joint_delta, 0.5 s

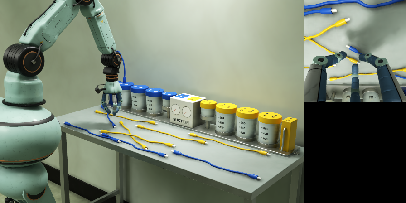R joints 1 38 113 -5 25 -53, 443 -15 79, -2 -4 -100, 54 84 -4, 32, tips 0 -34 146, 16 9 147, -17 10 147. Torso joints 315. Base. Camera -908 -1455 676, 72 64 -27, 66 -75 0

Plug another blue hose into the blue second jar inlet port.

R505558488491454511501t500500500i500500500m500500500 B500500500
